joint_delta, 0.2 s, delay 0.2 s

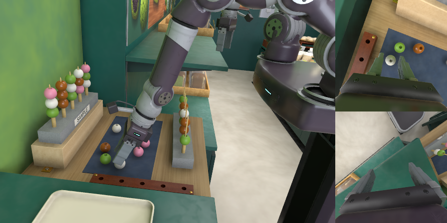R joints 54 -1 18 126 0 37 -29, 218 -404 259, 0 0 -100, 43 90 0, 94. L joints -10 49 33 82 -133 12 -28, 542 137 17, 43 8 -90, 18 -98 -1, 42. Torso joints 783. Base. Camera 393 740 450, 3 -91 -42, -99 -8 9

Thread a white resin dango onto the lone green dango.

R500500500500500500499500 L499532528448472507530500 B500500500
